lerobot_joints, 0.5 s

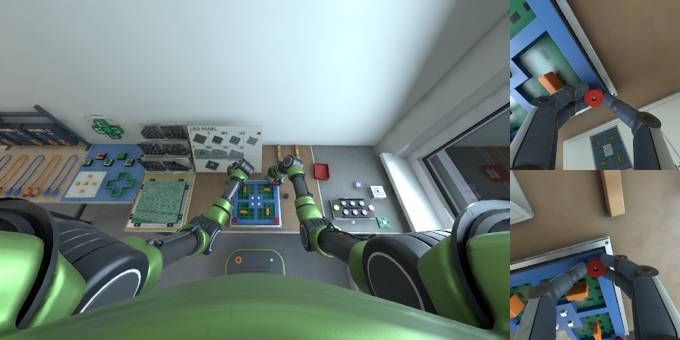R joints -5 12 70 39 -74 97, 540 -114 899, -1 -1 -100, -18 -98 1, 17, tips 0 -18 144, 12 15 145, -12 16 146. L joints -22 13 69 -39 -75 -97, 543 106 900, -2 -1 -100, 60 80 -2, 17, tips 0 18 145, 12 -17 146, -12 -16 146. Torso joints 827. Base. Head 0 60. Camera 102 0 1815, 50 0 -87, 0 -100 0
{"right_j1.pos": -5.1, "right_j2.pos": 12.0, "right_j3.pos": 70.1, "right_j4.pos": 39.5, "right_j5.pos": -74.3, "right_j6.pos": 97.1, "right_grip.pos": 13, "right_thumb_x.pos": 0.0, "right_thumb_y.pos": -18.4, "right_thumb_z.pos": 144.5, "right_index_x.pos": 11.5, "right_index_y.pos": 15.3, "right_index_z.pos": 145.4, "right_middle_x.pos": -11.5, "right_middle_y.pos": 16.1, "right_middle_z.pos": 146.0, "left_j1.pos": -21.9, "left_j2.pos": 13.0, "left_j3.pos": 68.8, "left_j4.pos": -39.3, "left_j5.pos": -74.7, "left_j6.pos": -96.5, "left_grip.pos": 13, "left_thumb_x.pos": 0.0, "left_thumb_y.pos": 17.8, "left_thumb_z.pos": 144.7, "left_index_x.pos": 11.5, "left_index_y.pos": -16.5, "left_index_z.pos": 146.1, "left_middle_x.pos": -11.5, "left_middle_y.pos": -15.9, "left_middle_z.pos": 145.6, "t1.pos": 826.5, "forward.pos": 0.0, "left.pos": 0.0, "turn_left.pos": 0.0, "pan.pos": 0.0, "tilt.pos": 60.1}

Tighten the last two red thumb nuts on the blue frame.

{"right_j1.pos": -11.6, "right_j2.pos": 4.2, "right_j3.pos": 79.9, "right_j4.pos": 9.1, "right_j5.pos": -44.9, "right_j6.pos": 166.0, "right_grip.pos": 2, "right_thumb_x.pos": 0.0, "right_thumb_y.pos": -5.3, "right_thumb_z.pos": 139.4, "right_index_x.pos": 11.5, "right_index_y.pos": 6.4, "right_index_z.pos": 142.3, "right_middle_x.pos": -11.5, "right_middle_y.pos": 6.3, "right_middle_z.pos": 142.7, "left_j1.pos": -15.7, "left_j2.pos": 4.9, "left_j3.pos": 79.1, "left_j4.pos": -9.4, "left_j5.pos": -44.7, "left_j6.pos": -165.6, "left_grip.pos": 2, "left_thumb_x.pos": 0.0, "left_thumb_y.pos": 3.5, "left_thumb_z.pos": 139.4, "left_index_x.pos": 11.5, "left_index_y.pos": -6.8, "left_index_z.pos": 142.1, "left_middle_x.pos": -11.5, "left_middle_y.pos": -7.2, "left_middle_z.pos": 142.6, "t1.pos": 826.7, "forward.pos": -0.2, "left.pos": -0.2, "turn_left.pos": 0.0, "pan.pos": -0.1, "tilt.pos": 60.1}
